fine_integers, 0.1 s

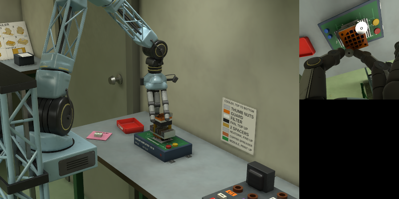R 620 127 182, 0 0 -100, -46 -89 0, 18, tips 0 -22 175, 30 113 166, 0 19 177, -30 110 168. Camera -611 -1433 896, 58 75 -32, 79 -61 0
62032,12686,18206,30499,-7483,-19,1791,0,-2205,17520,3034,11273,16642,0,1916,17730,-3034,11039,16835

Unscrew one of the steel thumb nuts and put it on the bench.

62124,12647,18291,31459,-1118,39,334,0,-440,16832,3034,10473,17142,0,-876,16521,-3034,10339,17235
